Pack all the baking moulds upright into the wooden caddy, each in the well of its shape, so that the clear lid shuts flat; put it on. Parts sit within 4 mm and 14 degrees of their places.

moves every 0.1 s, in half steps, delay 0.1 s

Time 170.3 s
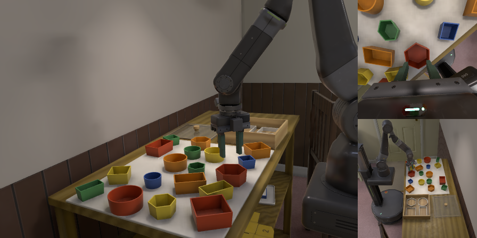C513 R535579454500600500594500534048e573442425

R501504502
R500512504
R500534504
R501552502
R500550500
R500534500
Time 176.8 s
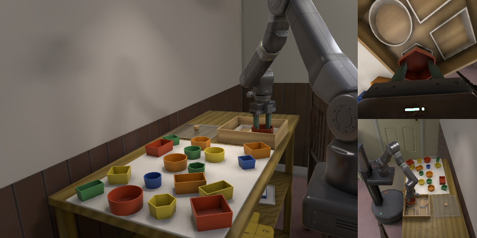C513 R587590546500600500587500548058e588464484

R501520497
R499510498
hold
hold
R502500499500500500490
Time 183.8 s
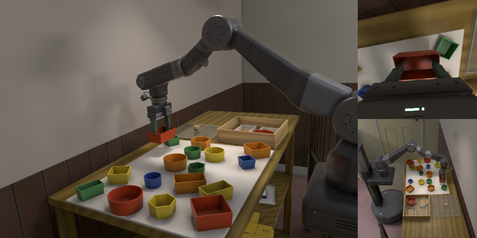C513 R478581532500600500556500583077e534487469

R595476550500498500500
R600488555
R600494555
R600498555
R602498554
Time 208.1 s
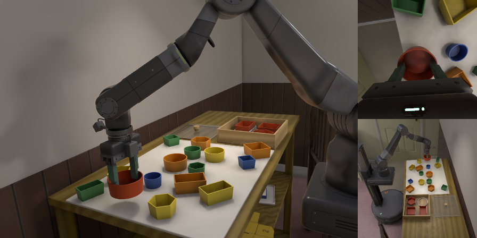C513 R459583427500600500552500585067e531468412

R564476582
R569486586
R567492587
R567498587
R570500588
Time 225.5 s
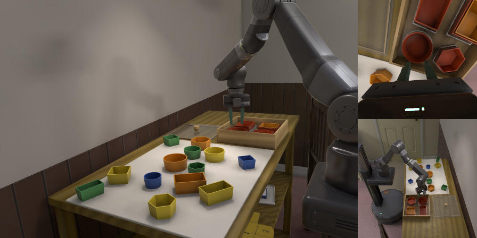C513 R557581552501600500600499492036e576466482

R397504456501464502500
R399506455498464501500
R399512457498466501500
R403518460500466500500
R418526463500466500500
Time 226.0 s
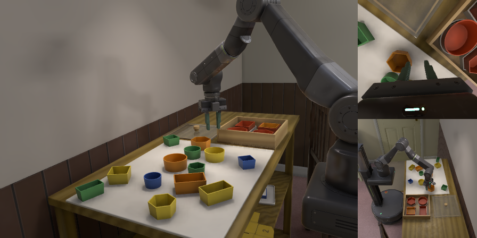C513 R529583541500600500597500525036e562468475

R438530471500468500500
R464530482501474502500
R483524493501482502500
R496514497
hold
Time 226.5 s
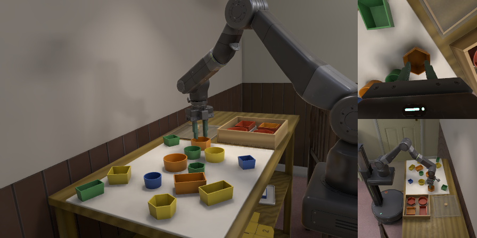C513 R518590536500600500589500546036e553472474

hold
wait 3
R503502501
hold
hold
hold
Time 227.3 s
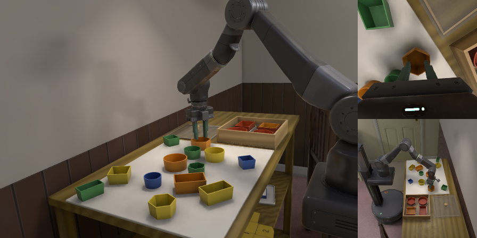C513 R518590536500600500588500547036e553473474

R499512498
R499522498500498500500
R499528498
R501526497
R501518497
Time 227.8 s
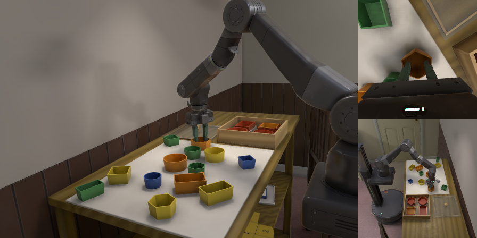C513 R517595536500600500588500548036e552475475

R501510497500500500513
R502506499
hold
hold
hold
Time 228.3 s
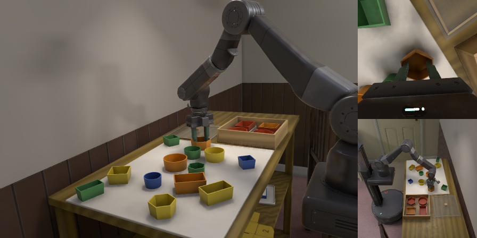C513 R518597536500600500588500548047e551476476

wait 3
R499490498
R499476498
R502454499
R506436499
R526434502
R553444507
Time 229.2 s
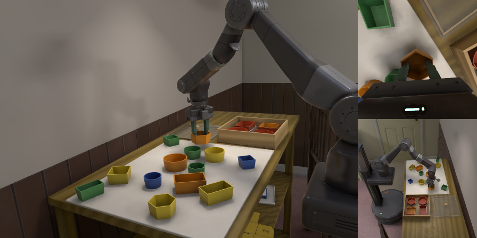C513 R518588536500600500588500548047e554471473

R579460509
R594472513
R601484513
R601490513
R603496512
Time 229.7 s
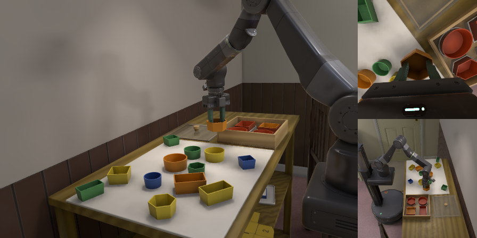C513 R536578539500600500588500548047e567462472

R603500512
R604502514
R601504513
R601504513
R596506512
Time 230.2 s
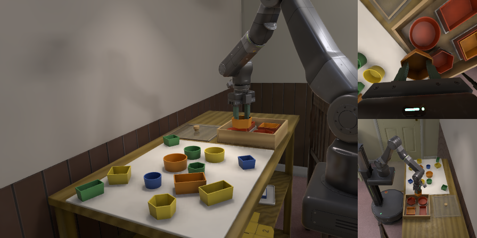C513 R566577543500600500588500548047e580458474

R583510509
R564512507
R543512505
R524512503
R509508500
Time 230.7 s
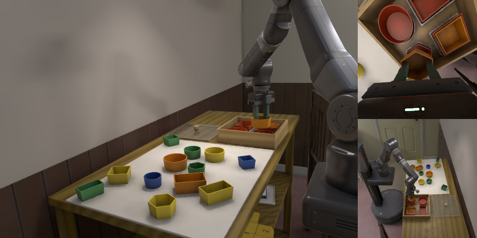C513 R586579546500600500588500548047e589458478

hold
hold
hold
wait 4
R499514498
R499530498
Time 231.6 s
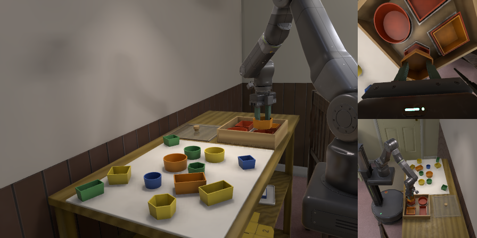C513 R587580546500600500588500548047e590458478

R499544498
R499550498
R499548498
R499542498
R500530500
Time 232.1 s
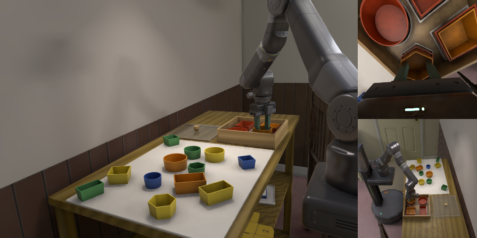C513 R587592546500600500588500548047e588464484

R500520500
R502510499
R501504497
hold
R499500498500500500490
hold
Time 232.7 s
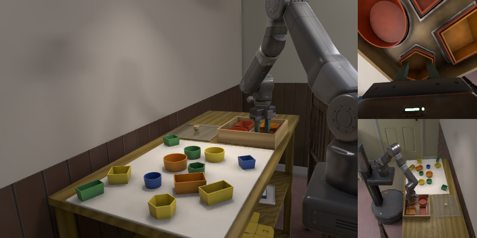C513 R587596546500600500588500548047e587466487

R499502498
hold
hold
hold
R502490499
R499474498
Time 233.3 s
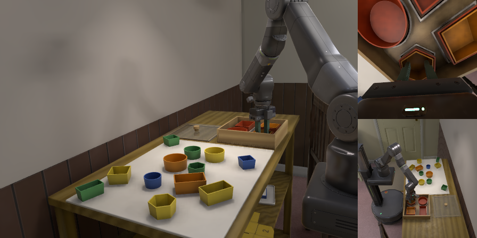C513 R586596546500600500588500548037e587466487

R495456496
R484448490
R460456474
R433468458500500500509
R416480446
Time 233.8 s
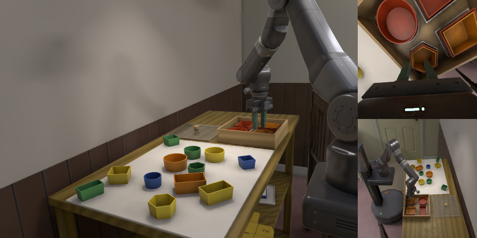C513 R580584542500600500588500548037e587460479

R410488443
R407494442
R407498442
R407500442
R408500444
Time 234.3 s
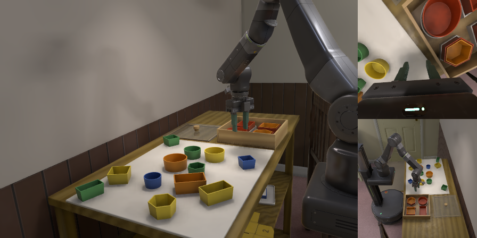C513 R556582527501600500588499548046e576456468

R408502444
R407502442
R407502442
R407502442
R408502444
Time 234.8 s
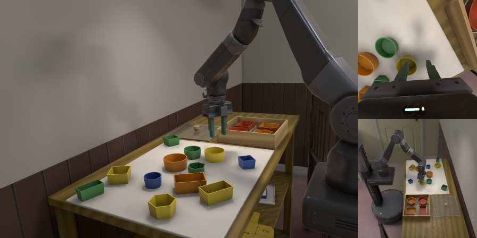C513 R531582512501600500588499548046e564455459

R408502444
R408504444
R408506444
R410512443
R414518445
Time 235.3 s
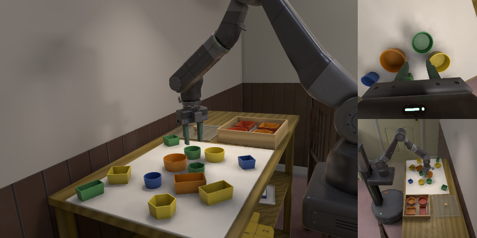C513 R508582498501600500588499548046e552458450

R427526454
R445532467
R469530480
R487524491
R498512496
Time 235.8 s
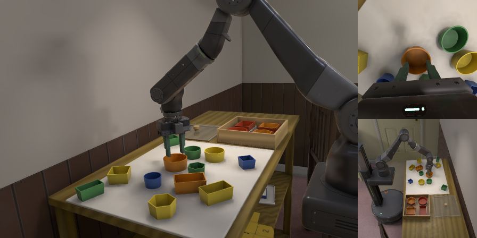C513 R491589487501600500588499548046e541465446

hold
R502502499
hold
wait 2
R503500501
hold
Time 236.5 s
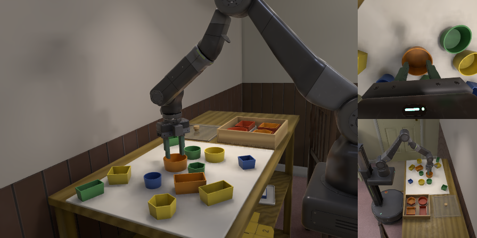C513 R491590487500600500588500548046e540466446

hold
hold
R502512499
R502524499
R500528500
R500526500
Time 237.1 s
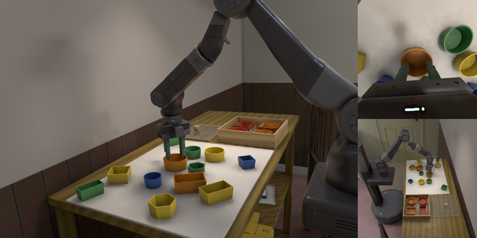C513 R491593487500600500588500548046e539467446

R500520500
R502512499500500500512
R502506499
hold
hold
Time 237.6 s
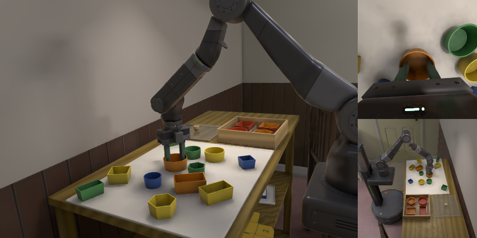C513 R491597487500600500588500548046e537469447

hold
hold
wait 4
R502488499
R502472499
R503448501
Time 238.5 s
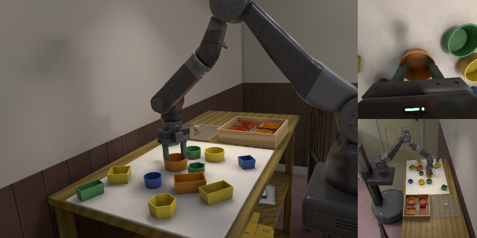C513 R491596487500600500588500548057e538469447

R508434507
R527434527
R547446548
R564464564
R571478574
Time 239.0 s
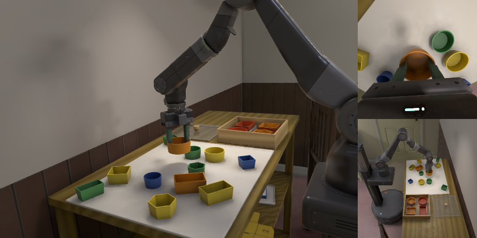C513 R496581493500600500588500548057e547461447

R577488580
R578494582
R579498579
R577498580
R577500580
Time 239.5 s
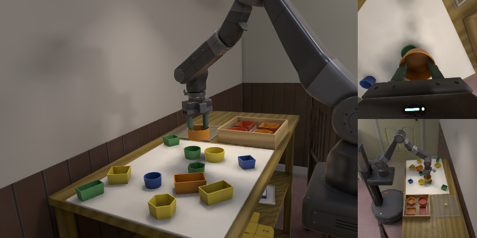C513 R514577512500600500588500548057e557458457

R577502580
R579502579
R579502579
R577502580
R577502580
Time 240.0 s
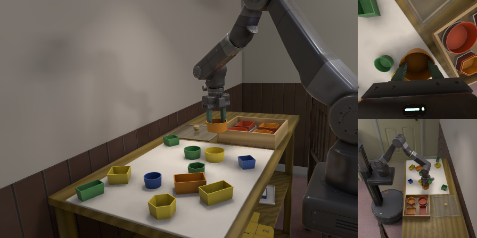C513 R537577536500600500588500548057e566461470

R576504578
R574506574
R565510566
R552510554
R535512534
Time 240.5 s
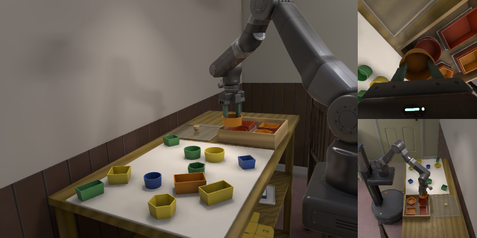C513 R556578556500600500588500548057e575467483

R521512519
R508508507
hold
hold
hold
